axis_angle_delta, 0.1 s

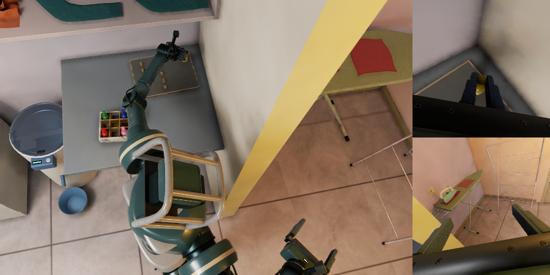R 353 -315 485, 91 24 -33, 24 -97 -5, 110. L 502 735 114, 66 30 -69, 41 -91 0, 16. Base. Camera -42 -220 1433, 27 33 -91, 85 -52 6

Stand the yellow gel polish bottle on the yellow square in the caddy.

right position: 0.0 0.0 0.0
left position: -2.3 -0.7 4.7; rotation: -0.12 0.70 0.71 0.7; gripper: 1.0
base: 0.0 0.0 0.0
